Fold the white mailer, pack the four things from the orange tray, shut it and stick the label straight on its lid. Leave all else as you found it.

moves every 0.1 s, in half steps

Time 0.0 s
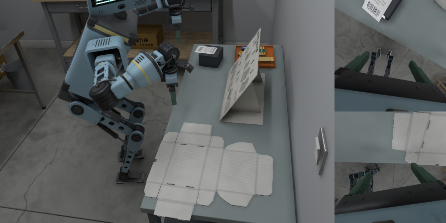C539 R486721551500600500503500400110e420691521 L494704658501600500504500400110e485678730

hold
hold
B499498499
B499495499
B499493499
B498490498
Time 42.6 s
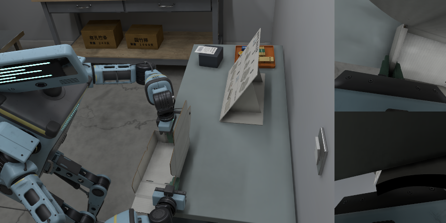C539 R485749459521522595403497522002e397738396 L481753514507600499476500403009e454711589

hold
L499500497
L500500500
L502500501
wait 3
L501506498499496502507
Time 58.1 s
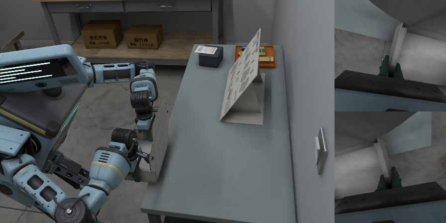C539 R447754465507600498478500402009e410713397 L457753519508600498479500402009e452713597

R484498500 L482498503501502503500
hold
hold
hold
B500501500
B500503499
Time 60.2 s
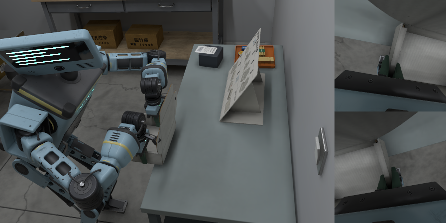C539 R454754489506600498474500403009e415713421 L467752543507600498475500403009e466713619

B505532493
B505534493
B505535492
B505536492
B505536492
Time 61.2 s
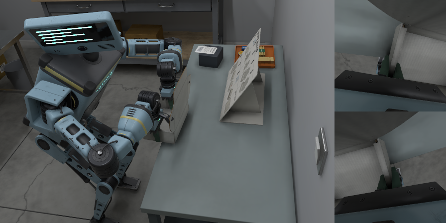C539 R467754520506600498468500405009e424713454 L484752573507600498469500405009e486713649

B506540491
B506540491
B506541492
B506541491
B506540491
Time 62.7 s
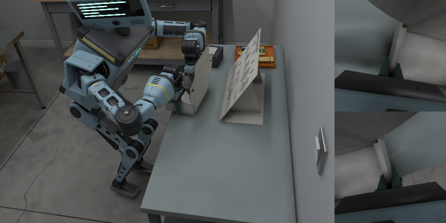C539 R491754567506600497459500409009e442713506 L512752618506600497460500408009e522713694

B505531493
B504530494
B504529494
B504528494
B504526494
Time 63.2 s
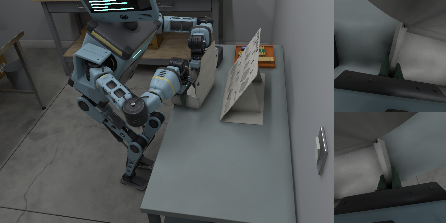C539 R498754579506600497457500410009e447713519 L520752629506600497458500409009e532713705

B504525495
B503523495
B503521495
B503518496
B502517497
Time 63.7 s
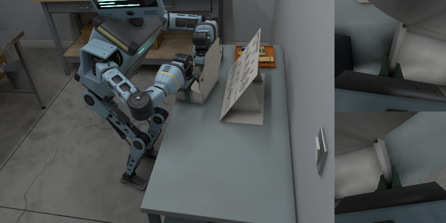C539 R503754587506600497456500410009e452713528 L526752637506600497456500410009e540713712

B502515497
B502513497
B502511498
B501509498
B501507498
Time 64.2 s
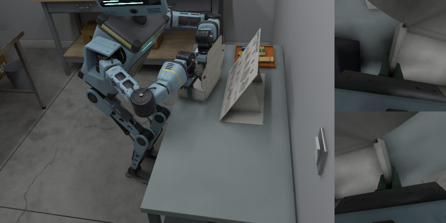C539 R506754591506600497455500411009e454713534 L530753641506600497455500411009e544713717

B500505499
hold
hold
hold
hold
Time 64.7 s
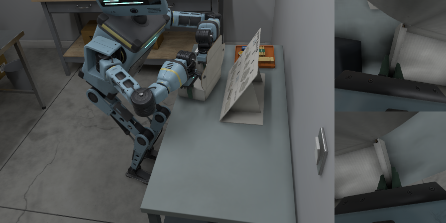C539 R506754592506600497455500411009e454713535 L530752642506600497455500411009e545713718

hold
R500504504500500500500 L498506503500500500500
R499508506 L497512505
R499506506 L500510504
R501502503500502500515 L499504502500500500515
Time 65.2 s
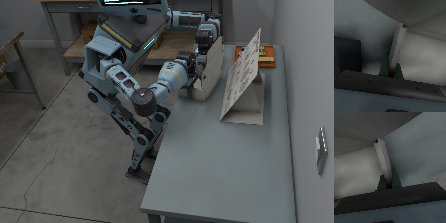C539 R506755593506600496455499411009e455714535 L530754643506600497455500411009e545714719

L500500500
R500500500503500499500
hold
R500496500 L500496500
R500480500 L500478500e504476500
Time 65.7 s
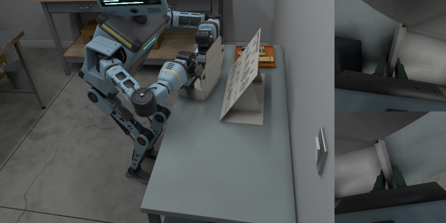C539 R506754593506600497455500411024e455714535 L530753643506600497455500411024e545714719

R500460500e506464497 L500456500e506452497
R500442500e507442495 L500434500e508430498
R498430499e505430496 L503420499e506424497
R495424497e500430496 L516418505e501430505
R489424491501496498500e491442492 L534428513501496503500e496434519
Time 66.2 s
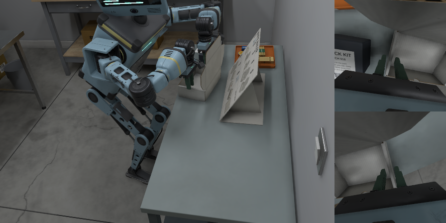C539 R506737592506600497455500411024e456699534 L532734644506600497456500410024e546697719

R470426476505474491500 L569452524501490503500e496460535
R452428459511450485509 L599476532501488503500e496488539
R441434447513440482500 L612488537501488503500e495496541
R437438445513438482500 L614488538501488503500
R444450454511446485500 L614490538501486503500
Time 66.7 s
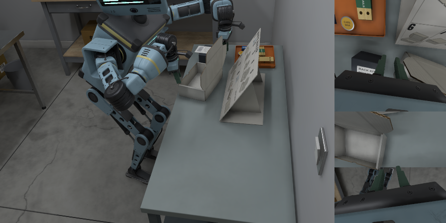C539 R492718580518597513501513401033e434694523 L559728653503600499466500406024e545691728

R457464463509460489500 L616492539501486503500
R479480481506478494500 L617490538502486501500
R494492494 L617490538500486500500
R500500500 L618500536500488500500
L614512531502488501533
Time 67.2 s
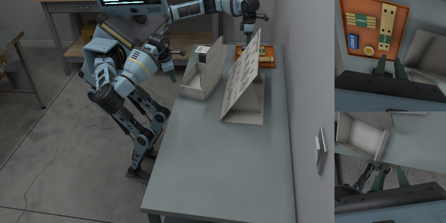C539 R487714577519596519516516403033e423694520 L591727663500600499478499402024e545691726

L597536519
L577558507501494498500
L545560503e502518473
L516544500e500514496
L501524498e501510503
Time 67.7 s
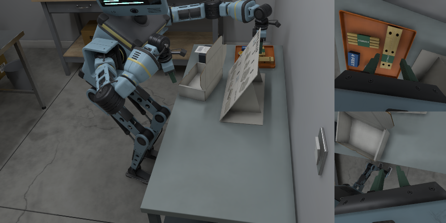C539 R488714577519596519516516403033e424695520 L604739665500600500482500402057e546694716

Le502500501
hold
hold
L500528500
L502554501
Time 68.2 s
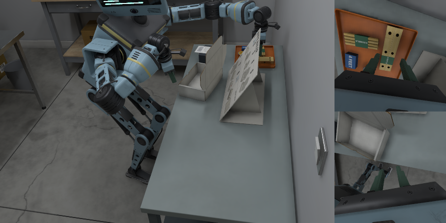C539 R487714577519596519516516403033e424695520 L604743665500600500482500402057e546695717

L501558503
L500546500
L498540499
L500536500
L500520500
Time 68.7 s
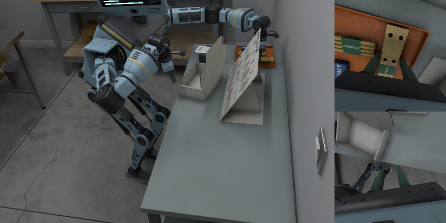C539 R488714577519596519516516403033e424695520 L604755665500600500482500402057e546701718

L500508500500498500484
L502500501
L501500503500500500484
hold
L499496502
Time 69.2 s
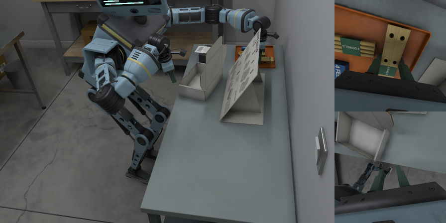C539 R488714577519596519516516403033e424695520 L604755666500600500482500402045e546702718

L500478500
L500454500
L493432500500502500500
L483420502500506500500
L459412506500518500500e496458535
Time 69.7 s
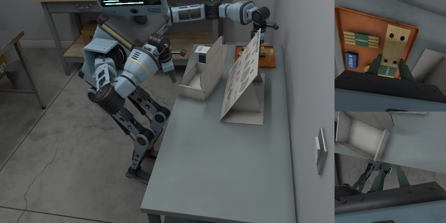C539 R488715577519596519515517403033e424695520 L602739666500600500479500402045e546696719

L432412509502530501500
L410428512502538501500
L395452513501544503500
L388472514499550502500e485498570
L383490515501552503500e483502564
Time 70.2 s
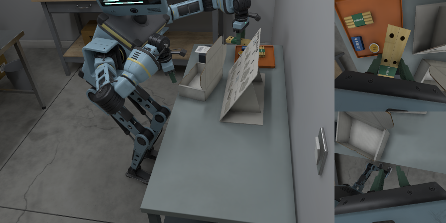C539 R488715577519596519516517403033e423695520 L576725670501600500442501418045e543691736

L378500515501552503500e484506555
L379500513501554503500e485504547
L380502504501556503500e489500531
L383504490501556503500
L398510457501558503500
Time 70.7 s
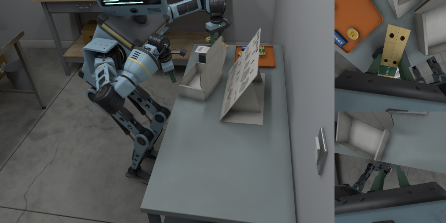C539 R487714577519596519516516403033e424695520 L544725670501600500410501457045e540691746

L417514424501560503500
L433516404501558503500
L445516396499556502500e521500392
L450516395499554502500e514500392
L450516395497554501500e505504387
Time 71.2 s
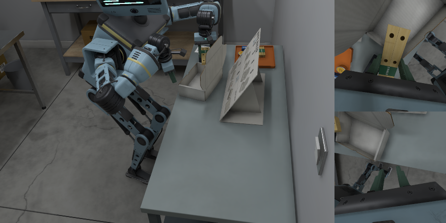C539 R488714577519596519515516403033e424695520 L527729643500600501400500509045e546692720

L448516394497552501500e496502387
L451516397498550499500
L459512411498544499500
L468510431500534500500
L483506462498518499500
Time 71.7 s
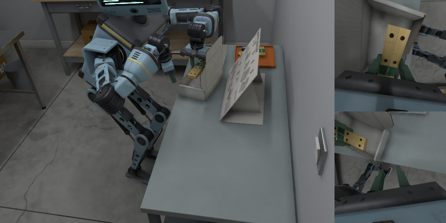C539 R487715577519596519515516403033e424695520 L516733620500600501412500547045e543693693

L495502488497506501500
hold
hold
L500540500
L500578500
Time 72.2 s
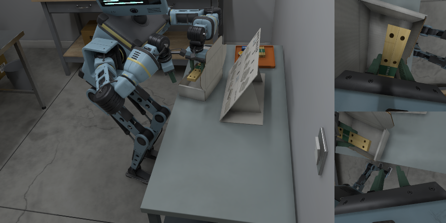C539 R487714577519596519516516403033e424695520 L516739620500600500412500548045e543695692

L501586503
L501572503
L500554500e499522502
L500536500
L500518500
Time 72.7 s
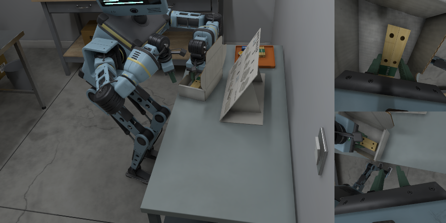C539 R487714577519596519516516403033e424695520 L516755620500600500412500548045e543704693

hold
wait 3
L500500500500500500514
L500500500500500500509
hold
hold
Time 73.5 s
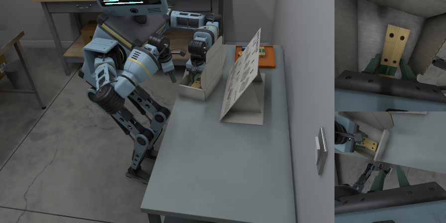C539 R487714577519596519516516403033e424695520 L516755620500600500412500548054e543705693

L500488500
L500466500
L500440500
L500422500
L507414508
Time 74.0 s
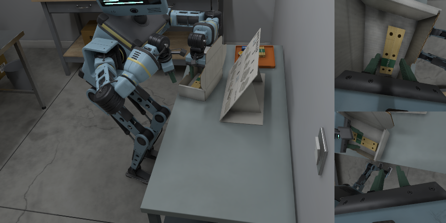C539 R488714577519596519516516403033e424695520 L516743620500600499412500548054e543699693

L516418523500498500500e504448521
L534438552500496500500e509440556
L554464582500492500500e514458596
L566480601502490501500
L570486607502490501500
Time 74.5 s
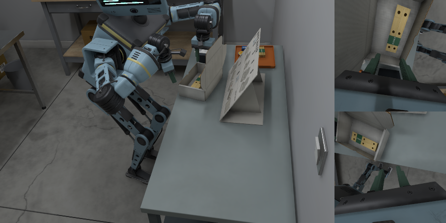C539 R487715577519596519516517403033e424695520 L527729636500600500410500543054e546688711

L570486607500490500500
L571486606500488500500e488500613
L575488601502490501500
L583490597502492501500
L591496590501492498500
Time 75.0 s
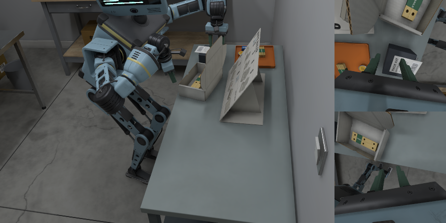C539 R487714577519596519516517403033e424695520 L548725665499600500406499535054e542690740

L596498581501492498500
L601500577501494498500e483502546
Re502498501 L604500576500494500500e484500535
L604506576501494498500e489502523
L603518574501494498500
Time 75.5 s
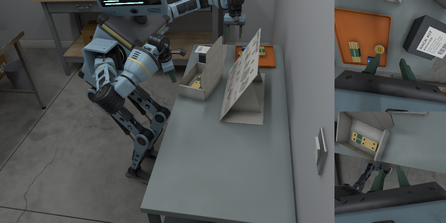C539 R488714577519596519515516403033e423694520 L575725686499600500404500529054e538691752

L594538569501494498520
L581552559501494498500
L557556542
L527550518
L508534502
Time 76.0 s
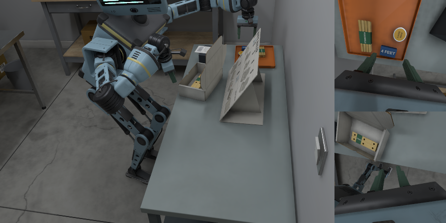C539 R488715577519596519515516403033e423694520 L593737700499600500403499525074e538696753

hold
hold
hold
L504528505
L508554509
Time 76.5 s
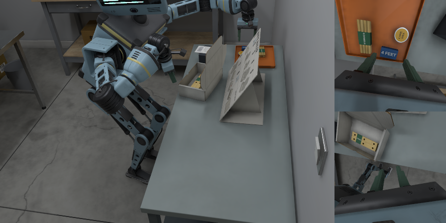C539 R487714577519596519516516403033e423694520 L593741700500600500403500525074e537698753

L507558508
L502546504e496508507
L500540500
L500534500
L500520500
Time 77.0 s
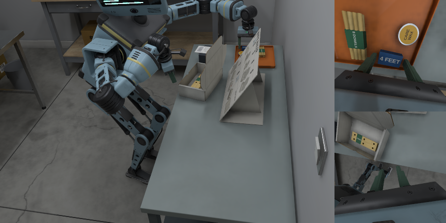C539 R487714577519596519516516403033e424694520 L594754701500600500403500525074e537701754

L502508501498500499474
L500500500
L500498500500500500500
hold
L500496500
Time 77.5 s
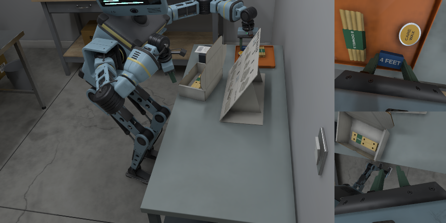C539 R488714577519596519516516403033e424694520 L595755701500600500403500525058e537702754

L500478500
L498454499
L492432493
L481418485
L459412467500502500500
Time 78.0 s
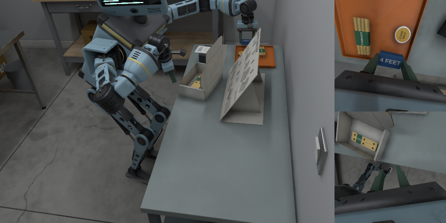C539 R488714577519596519516516403033e424694520 L593741700500600500403500525058e537697754

L436418451502504501500e500468496
L421432440501506503500e501472494
L412450433499506502500e506478485
L405476429501506503500e509488480
L401488424501506503500
